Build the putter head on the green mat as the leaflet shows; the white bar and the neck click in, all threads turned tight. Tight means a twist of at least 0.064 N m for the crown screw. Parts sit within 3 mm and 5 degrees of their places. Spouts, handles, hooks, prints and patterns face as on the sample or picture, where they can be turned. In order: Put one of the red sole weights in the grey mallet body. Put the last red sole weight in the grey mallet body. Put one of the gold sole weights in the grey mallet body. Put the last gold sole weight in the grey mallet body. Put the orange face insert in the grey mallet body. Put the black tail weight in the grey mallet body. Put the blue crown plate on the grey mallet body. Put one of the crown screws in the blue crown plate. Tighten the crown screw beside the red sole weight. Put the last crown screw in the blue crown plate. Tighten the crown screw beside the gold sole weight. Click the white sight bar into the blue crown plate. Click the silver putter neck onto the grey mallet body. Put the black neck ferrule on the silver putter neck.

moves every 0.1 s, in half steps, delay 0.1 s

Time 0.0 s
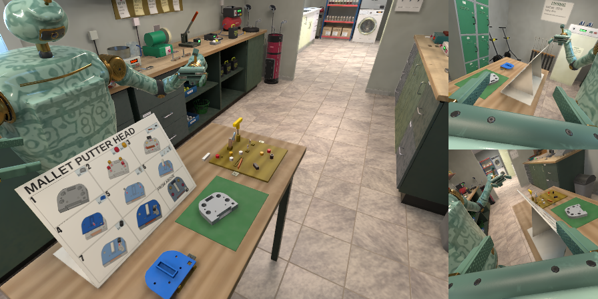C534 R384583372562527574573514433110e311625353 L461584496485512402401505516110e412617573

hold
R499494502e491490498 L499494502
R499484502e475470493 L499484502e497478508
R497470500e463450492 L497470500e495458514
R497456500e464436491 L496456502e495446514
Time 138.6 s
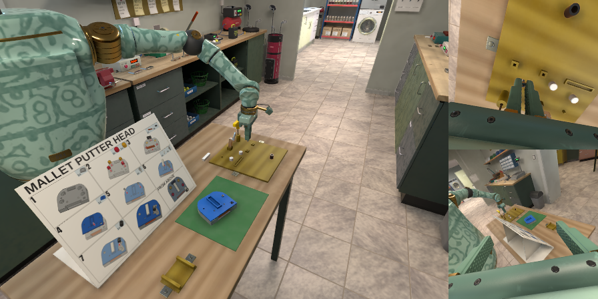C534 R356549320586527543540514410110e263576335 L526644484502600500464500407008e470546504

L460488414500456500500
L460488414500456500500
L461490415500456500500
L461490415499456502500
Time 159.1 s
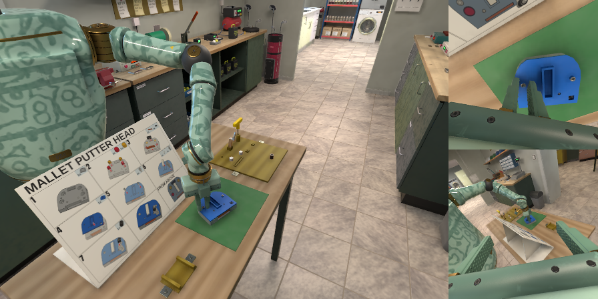C534 R356549320586527543540514410110e263576335 L483649389501600499593499536016e479548444

L500498500500454500500
L500500500500424500500
L500500500500398500500
L500500500498386499500
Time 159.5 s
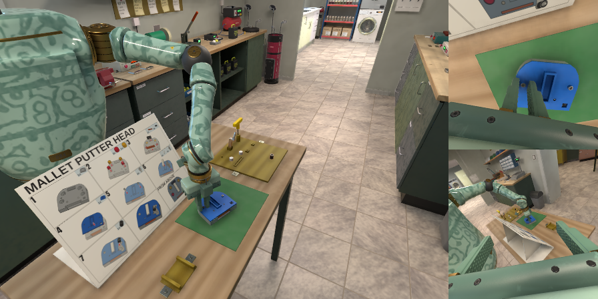C534 R356549320586527543540514410110e263576335 L483649389501600499578500563016e479548444

L500498500498382499500
L500498500500382500500e500504507
L500500500500382500500
L499500502500382500500
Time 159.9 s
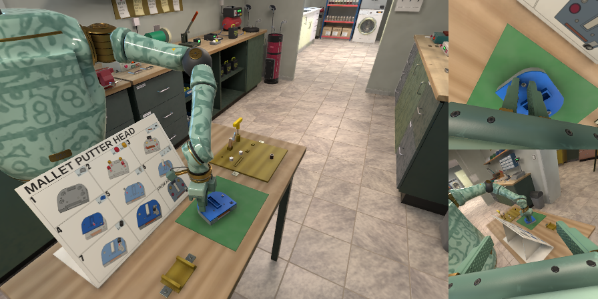C534 R356549320586527543540514410110e263576336 L483649389501600499505501600016e479550446

L499500502498384499500
L499498502498384499500
L500500500498382499500
L500498500497382500500
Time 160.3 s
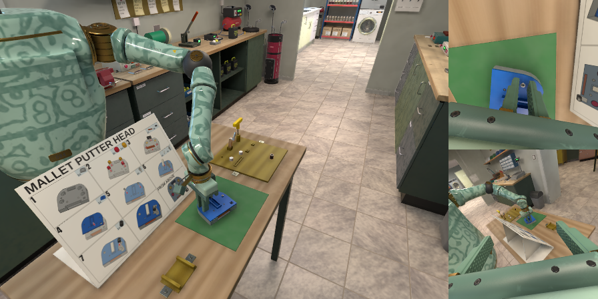C534 R356549320586527543540514410110e263576336 L483649389501600500428501569016e479553448

L500500500499382502500
L500500500500382500500
L500500500500382500500e499508504
L499498502498384499500
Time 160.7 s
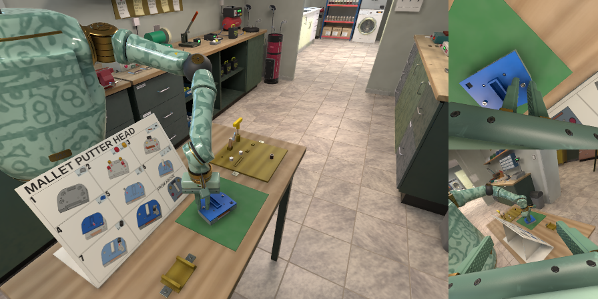C534 R356549320586527543540514410110e263576336 L483649389501600499401501490016e479556450

L500498500498382499500
L499500502500382500500
L500500503500382500500
L500500500500382500500
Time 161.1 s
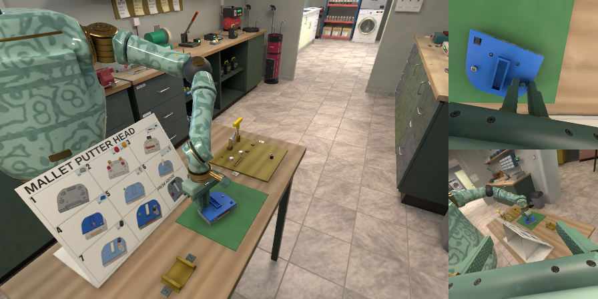C534 R356549320586527543540514410110e263576335 L483649389501600499442500418016e479559452

L500500500500382500500
L500500500500382500500
L500498500500382500500
L499500502500390500500
